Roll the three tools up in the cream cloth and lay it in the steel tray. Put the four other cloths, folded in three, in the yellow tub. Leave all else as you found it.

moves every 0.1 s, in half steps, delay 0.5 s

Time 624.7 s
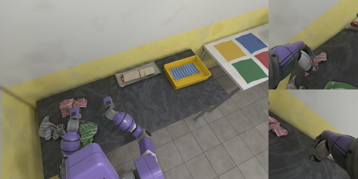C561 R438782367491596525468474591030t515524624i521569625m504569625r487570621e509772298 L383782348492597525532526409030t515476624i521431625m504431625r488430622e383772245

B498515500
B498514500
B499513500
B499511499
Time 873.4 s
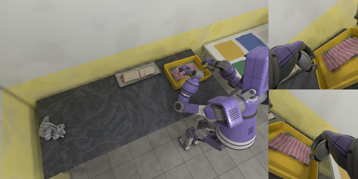C561 R658777463493598520466479592023t515528624i521566625m504566625r488566622e725786421 L607777444492598520534521408023t515472624i521434625m504434625r487434622e592785362

B506522504
B506523504
B506525505
B506525505
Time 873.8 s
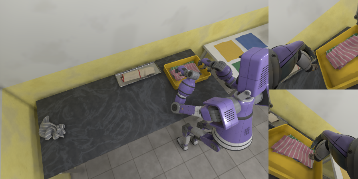C561 R650777461492598520465479591023t515528624i521566625m504566625r488566622e717786420 L598777441492598520535521409023t515472624i521434625m504434625r487434622e584785360

B507527505
B507527505
B507528505
B507529506
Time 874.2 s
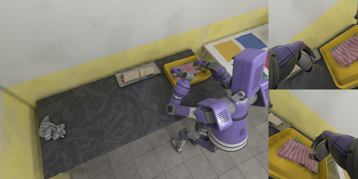C561 R638777459492598520464479591023t515528624i521566625m504566625r488566622e706786419 L586777439492598520536521409023t515472624i521434625m504434625r487434622e574785357

B508531506
B508531506
B508532506
B508533506
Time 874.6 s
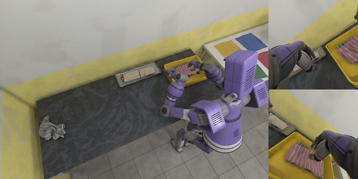C561 R624777456492598520463479590023t515528624i521566625m504566625r488566622e693786417 L573777435492598519537521410023t515472624i521434625m504434625r487434622e562785353

B509534506
B509535506
B509535507
B509536507
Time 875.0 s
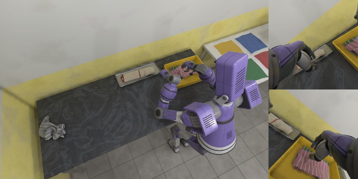C561 R608777453492598520461479590023t515528624i521566625m504566625r488566622e677786415 L557777431491598519539521410023t515472624i521434625m504434625r487434622e548785349

B509537507
B509537507
B510538507
B510538507
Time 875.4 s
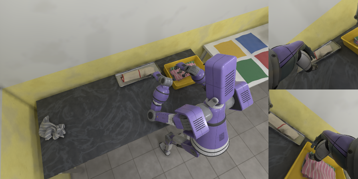C561 R591777449491598519459479589023t515528624i521566625m504566625r488566622e661786412 L541777426491598519541521411023t515472624i521434625m504434625r487434622e533785344

B510539507
B510539508
B510539508
B510540508
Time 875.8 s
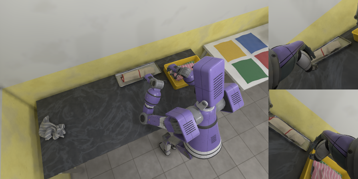C561 R572777444491598519457479588023t515528624i521566625m504566625r488566622e643786409 L523777420490598519542521412023t515472624i521434625m504434625r487434622e516785338

B510541507
B511542508
B511542508
B511542508
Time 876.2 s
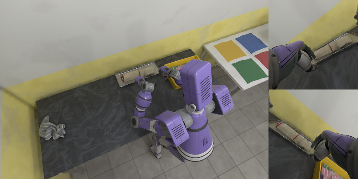C561 R553777438490598519455479587023t515528624i521566625m504566625r488566622e624786405 L504777413490598519544521413023t515472624i521434625m504434625r487434622e499785331

B510542507
B510542508
B510543508
B511543508
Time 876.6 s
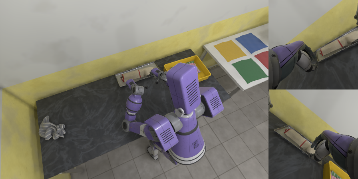C561 R532777432490598519453479586023t515528624i521566625m504566625r488566622e604786401 L484777406490598518546521414023t515472624i521434625m504434625r487434622e481785324

B511542508
B511543508
B511542508
B511542508
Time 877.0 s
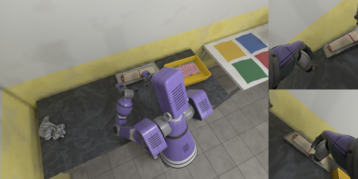C561 R512777425489598519451479585023t515528624i521566625m504566625r488566622e585786396 L464777398489598518548521415023t515472624i521434625m504434625r487434622e463785316

B510542508
B510542508
B510542508
B511541508
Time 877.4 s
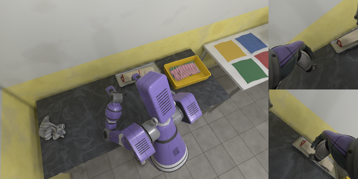C561 R492777418489598518449479584023t515528624i521566625m504566625r488566622e565786390 L444777390489598518550521416023t515472624i521434625m504434625r487434622e445785307

B511541508
B511541508
B510541507
B510540507
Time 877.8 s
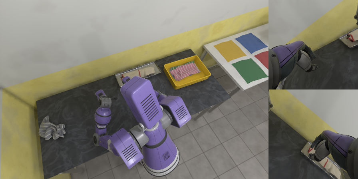C561 R471777410489598518447479582023t515528624i521566625m504566625r488566622e545786384 L425777381488598518552521417023t515472624i521434625m504434625r487434622e428785298

B510539507
B510539508
B509539508
B509538507
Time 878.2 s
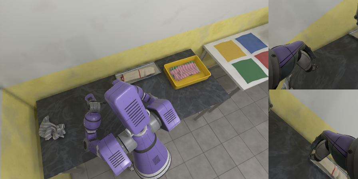C561 R452777403488598518446479581023t515528624i521566625m504566625r488566622e526786378 L406777372488598517554521419023t515472624i521434625m504434625r487434622e411785290

B510537507
B510537507
B509537507
B509535506
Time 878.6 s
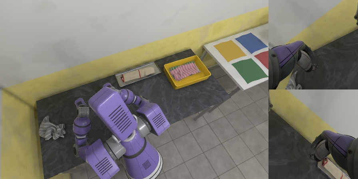C561 R433777394488598517444479580023t515528624i521566625m504566625r488566622e508786371 L388777363487598517556521420023t515472624i521434625m504434625r487434622e395785281

B509535507
B508534507
B508533506
B508532506
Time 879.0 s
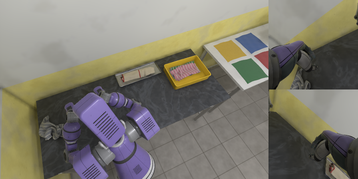C561 R416777387488598517442479579023t515528624i521566625m504566625r488566622e492786365 L371777354487598517558521421023t515472624i521434625m504434625r487434622e380785272

B508531506
B508530506
B508529505
B507529505
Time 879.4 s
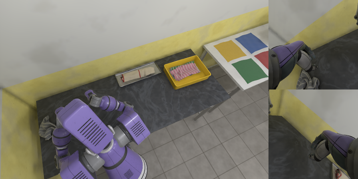C561 R400777379487598517441479578023t515528624i521566625m504566625r488566622e476786359 L356777345487598517559521422023t515472624i521434625m504434625r487434622e366785263

B507528505
B507526505
B507525505
B506525505
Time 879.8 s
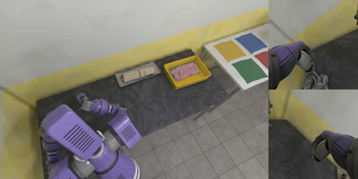C561 R386777372487598517439479577023t515528624i521566625m504566625r488566622e463786353 L343777337487598516561521423023t515472624i521434625m504434625r487434622e354785256

B506523504
B506522504
B505521504
B505520504
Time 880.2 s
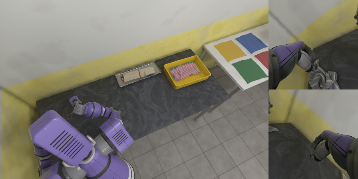C561 R374777365487598517438479576023t515528624i521566625m504566625r488566622e451786348 L331777330486598516562521424023t515472624i521434625m504434625r487434622e344785249

B505518503
B504517503
B504517503
B504515503
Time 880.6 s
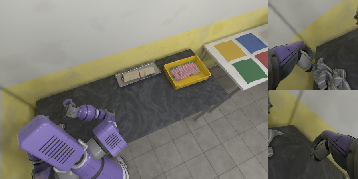C561 R364777360486598516437479575023t515528624i521566625m504566625r488566622e441786343 L321777324486598516563521425023t515472624i521434625m504434625r487434622e335785243

B504514503
B503512503
B503511502
B502510502
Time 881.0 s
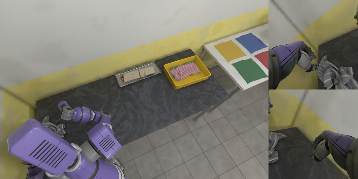C561 R356777355486598516436479574023t515528624i521566625m504566625r488566622e433786339 L314777319486598516563521426023t515472624i521434625m504434625r487434622e329785238

B502509501
B502507501
B502506501
B501505501
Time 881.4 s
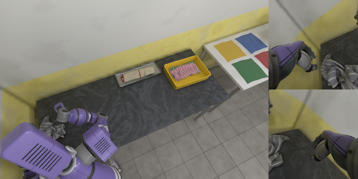C561 R350777352486598516436479574023t515528624i521566625m504566625r488566622e427786337 L308777316486598516564521426023t515472624i521434625m504434625r487434622e324785235

B501504501
hold
hold
hold
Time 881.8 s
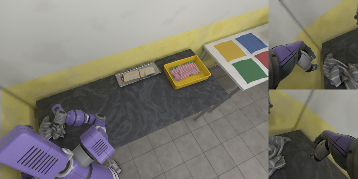C561 R347777350486598516436479573023t515528624i521566625m504566625r488566622e424786335 L305777314486598516564521426023t515472624i521434625m504434625r487434622e321785233

hold
hold
Rt500499500i500501500m500501500r500501500 Lt500502500i500498500m500498500r500497500
R500500500500498500500t500493500i500507500m500507500r500507500 L500500500500494500500t500508500i500492500m500492500r500492500
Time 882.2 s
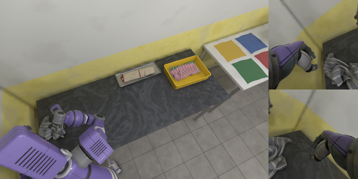C561 R346777349486598516435479573023t515528624i521566625m504566625r488566622e423786335 L304777313486598516564521426023t515472624i521434625m504434625r487434622e320785232

R499500502498496499500 L501500498499488497500t500513500i500487500m500487500r500488500
R497502503499496497500 L503502497499480496500r500489500
R494504504499494497500i500501500 L501504496499474496500
R491504507498492499500 L503508497499470496500
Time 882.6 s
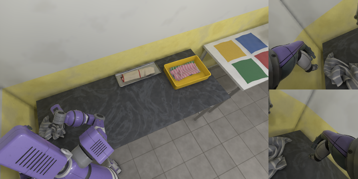C561 R346777349486598516435479573023t515528624i521566625m504566625r488566622e423786335 L304777313486598516564521426023t515472624i521434625m504434625r487434622e320785232

R490506511498492499500 L503510497498468495500
R487508512499492497500 L503512497498468495500
R483510513497492497500 L503514499498468495500e522508527
R478512515497492497500 L503518499498470495500e569530544
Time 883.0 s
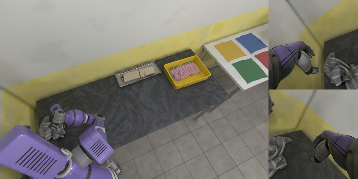C561 R345777350487598515433480571036t515521624i521572625m504572625r488573622e423785335 L304777312486598514574519436048t515484624i521421625m504421625r487421622e322786235

R477514517499492497500 L501522496498468495500e596540551
R476516521498492499500 L504528495498466495500e588532544
R471516522498492499500 L503528497497468497500e565518532
R467516522498492499500 L503532497497468497500e553510525
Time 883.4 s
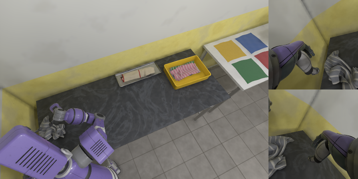C561 R342779352488598512428482567036t515521624i521572625m504572625r488573622e423785336 L305780311487599509588515455049t515485624i521421625m504421625r487420622e325787241

R467518522499492497500 L503534497498468495500e546506521
R467522522499492497500 L503534499498468495500e538504518
R464520523498492499500 L503536499498468495500e534502517
R463524525498492499500 L503540499498468495500e531502513
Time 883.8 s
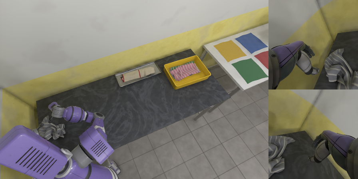C561 R337782356489599510424485563036t515521624i521572625m504572625r488573622e421783337 L306785311490599505597511477049t515485624i521421625m504421625r487420622e343793250

R463524527498492499500 L503540499499468496500e528500512
R458524528497492497500 L503544499499468496500
R456526527497490497500 L503548499499470496500
R455530526499488497500 L502556501500474494500e508502501
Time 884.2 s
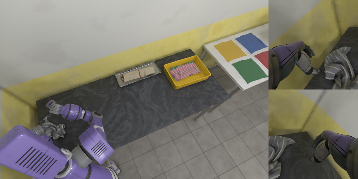C561 R329787361490599508420487559036t515521624i521572625m504572625r488573622e418781337 L306793310493600502600507501049t515485624i521421625m504421625r487420622e352794254

R455532524499488497500 L502560501500476494500e494504492
R464526519499490497500 L501552498501482496500e490506488
R474520514500492500500 L502538501501490498500e491504488
R487510506500496500500 L502520501501496498500e494502494
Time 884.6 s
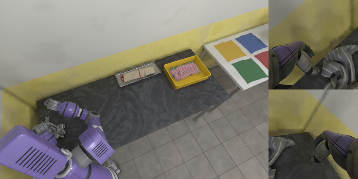C561 R321792367492600505416491554036t515521624i521572625m504572625r488573622e412778338 L307802310497600500597503524049t515485624i521421625m504421625r487420622e357794256

hold
hold
R500500500 L500498500500500500500
L500500500
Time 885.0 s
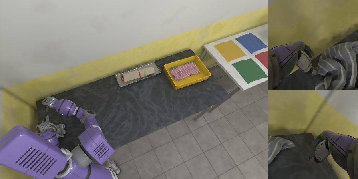C561 R313798371494600503412493547036t515521624i521572625m504572625r488573622e406774338 L308813310500600500593500537049t515485624i521421625m504421625r487420622e356795254

L500508500
L502518501e494504492
L504526501e486504486
L504528501e483504483
L502524501e486502486
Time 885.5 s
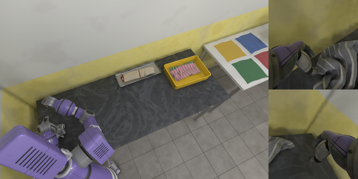C561 R312798372494600503412493547036t515521624i521572625m504572625r488573622e405774338 L308814310500600500593500538049t515485624i521421625m504421625r487420622e355795254

L502518501500500500500e489502490
L502510501
hold
hold
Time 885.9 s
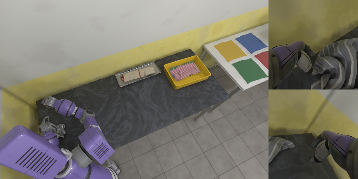C561 R312798372494600503412493547036t515521624i521572625m504572625r488573622e405774338 L308819310500600500593500538049t515485624i521421625m504421625r487420622e353796252

hold
L502500501t500494500i500504500m500505500r500505500
L506500502e492498497
L508500503i500505500m500505500r500505500e492498499
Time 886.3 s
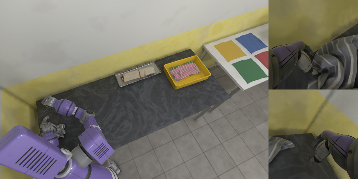C561 R312798372494600503412493547036t515521624i521572625m504572625r488573622e405774338 L309821310500600500593500538049t515485624i521421625m504421625r487420622e352796250

L506500502t500497500i500504500m500505500r500505500
L508500503t500497500i500504500m500505500r500505500
L507500505i500504500m500505500r500505500
L507500505t500497500i500504500m500505500r500505500
L506500502i500504500m500505500r500505500
L506500502t500497500i500503500m500505500r500505500
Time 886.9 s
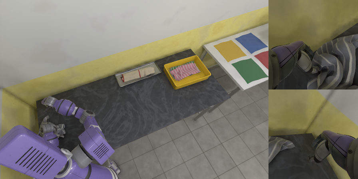C561 R312798372494600503412493547036t515521624i521572625m504572625r488573622e405774338 L310821310500600500593500538039t515480624i521426625m504427625r487425622e351796250

L508502503t500497500i500503500m500505500r500505500
L508500503t500497500i500503500m500505500r500505500
L508500503t500497500i500503500m500505500r500505500e513500505
L507500505t500497500i500504500m500505500r500505500
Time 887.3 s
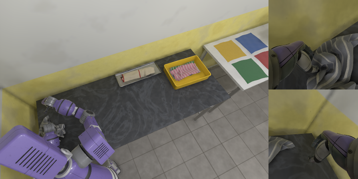C561 R312798372494600503412493547036t515521624i521572625m504572625r488573622e405774338 L311821311500600500593500538030t515477624i521431625m504433625r487432622e352796251

L508502503t500496500m500505500r500505500
L508502503t500496500i500504500m500505500r500505500
L506500502t500496500i500504500m500505500r500506500
L504500501t500496500i500504500m500505500r500506500
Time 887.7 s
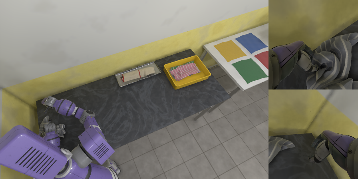C561 R312798372494600503412493547036t515521624i521572625m504572625r488573622e405774338 L313821312500600500593500538021t515473624i521435625m504440625r487439622e354796251

Lt499496500i500504500m500505500r500506500
Lt499496500i500504500m500505499r500505500
Lt500496500i500504500
Lt500495500i500504500m500503500
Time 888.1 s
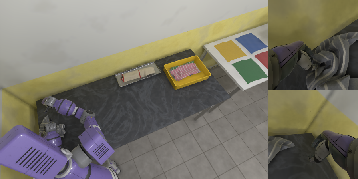C561 R312798372494600503412493547036t515521624i521572625m504572625r488573622e405774338 L314821312500600500593500538012t515469624i521439625m504446625r487445622e355796252

Lt500495500i500505500
Lt500494500i500506500
Lt500495500i500507499
Lt500494499i500504499
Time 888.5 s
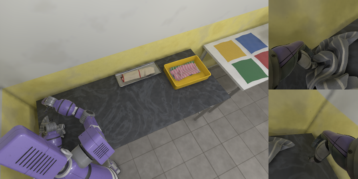C561 R312798372494600503412493547036t515521624i521572625m504572625r488573622e405774338 L315821312500600500593500538002t515465624i521444625m504451625r487452622e355796252

Lt501485495i499508497m500506497
Lt502476491i499512495m500508495
Lt503471489i498514494m501510495
hold
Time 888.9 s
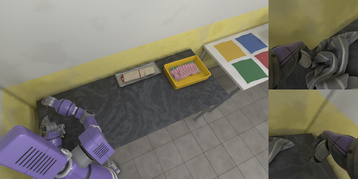C561 R312798372494600503412493547036t515521624i521572625m504572625r488573622e405774338 L315821312500600500593500538001t515465626i521447626m504451627r487453622e355796252

Lm502509495
hold
Li503515494
hold
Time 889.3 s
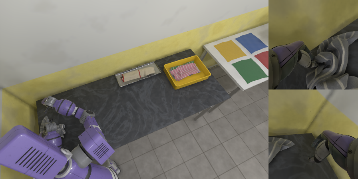C561 R312798372494600503412493547036t515521624i521572625m504572625r488573622e405774338 L314821312500600500593500538000t515465626i521451625m503450627r487453622e355796252

hold
hold
R496502499 L498492499500504500500
R493504495 L495484496500510500500
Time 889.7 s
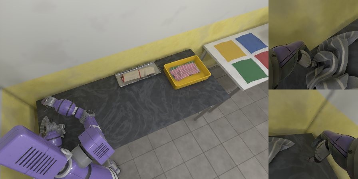C561 R312798372494600503412493547036t515521624i521572625m504572625r488573622e405774338 L314821312500600500593500538000t513463625i517448626m504451627r487453622e355796252

R489504494 L493476495500516500500e496504492
R486506491499500497500 L492472493500520500500
R485510488 L490472492500522500500
R483512488 L489476490500524500500e474502478
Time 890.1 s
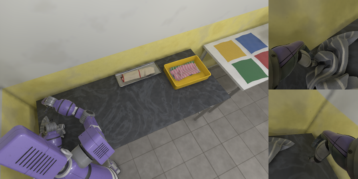C561 R312798372494600503412493547036t515521624i521572625m504572625r488573622e405774338 L314821312500600500593500537000t516462625i522449626m504451627r487453622e355796252

R482514485499502497500 L489480490500526500500e473504473
R480512484499504497500 L487484489500526500500e475504474
R481512483499504497500 L487486489500524500500
R480514484 L486486486500524500500
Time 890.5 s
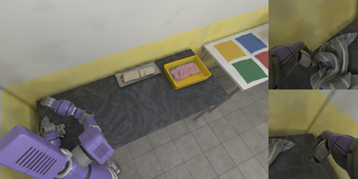C561 R310799370495600503412494547036t515521624i521572625m504572625r488573622e402773337 L313816311500600500597500526000t516462625i522449626m504451627r487453622e353797249

R479514482499502497500 L486488486500524500500
R479516482499504497500 L486490486500526500500
R478516479 L486490486500526500500
R480520480500504500500 L488492487500526500500
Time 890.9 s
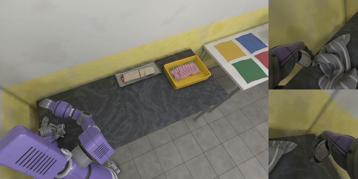C561 R306802367496600502412496548036t515521624i521572625m504572625r488573622e398773334 L310812309500600500600500507000t516462625i522448626m504451627r487453622e347798244

R480522480499504497500 L491494490500524500500
R481526481 L492496493500524500500
R480530478499502497500 L493496495500524500500e473494469
R481536476500504500500e486496486 L497498497501522498500e472492471
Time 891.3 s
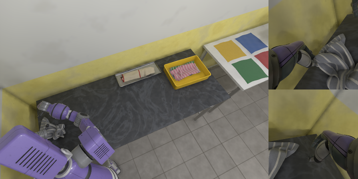C561 R302805363498600501413498550036t515521624i521572625m504572625r488573622e394772331 L307809306500600500599500488000t516462625i522448626m504451626r487453622e343798238

R483538477500506500500e490496492 L498498499501516498500
R490544481500506500500e491498495 L500500500500510500500
R491536488e493498495
R493528491500502500500e496496494 L500500500500502500500
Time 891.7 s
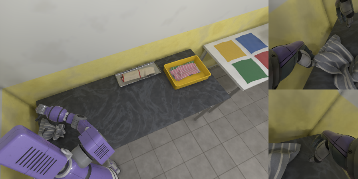C561 R297811359500600500415500552036t515521624i521572625m504572625r488573622e390771327 L305808304499600500595500470000t516462625i522448626m504451626r487453622e339798232

R498514495e499500497
R501504498e502500501
hold
R500500500
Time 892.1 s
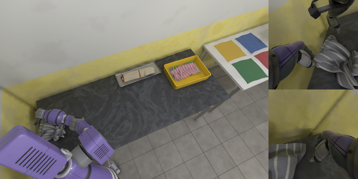C561 R294819355500600500417500555036t515521624i521572625m504572625r488573622e388770326 L305808304499600500592500460000t516462625i522448626m504451626r487453622e337797229

hold
hold
R496500499500498500500t500502500i500499500m500498500r500498500
R495500496500494500500t501505500i500498500m500499500
